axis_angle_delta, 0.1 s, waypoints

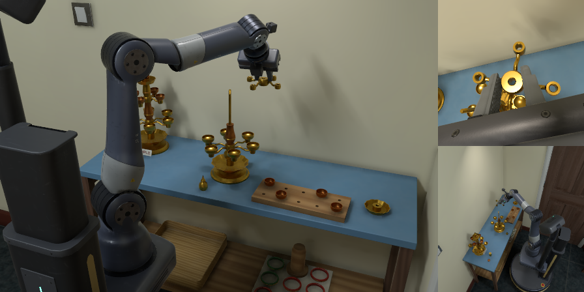R 534 -233 348, 67 2 -74, 4 -100 0, 29. Base. Camera -704 -574 774, 83 33 -46, 36 -93 -1

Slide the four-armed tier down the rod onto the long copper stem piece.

position: -1.8 6.8 2.7; rotation: 0.01 -0.01 1.00 11.4; gripper: 0.0
base: 0.0 0.0 0.0
